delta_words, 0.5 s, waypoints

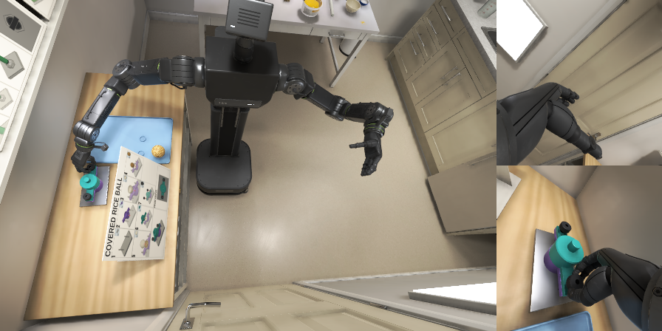R -555 1084 393, 0 100 0, -54 0 -84, 20, tips 13 22 104, 21 55 105, 5 55 105, -8 34 52, -17 33 47. L 465 638 306, -85 2 -52, -51 -20 84, 81, tips 13 10 103, 18 -89 104, 3 -89 105, -11 -90 102, -24 -88 86. Base. Camera 1161, 14 92 38, 99 -15 0

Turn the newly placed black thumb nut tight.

R right 1 cw 43 close 16t503525490i497486495m500488495r500500496l500500497 L right 1 tipaway 0 B500500500
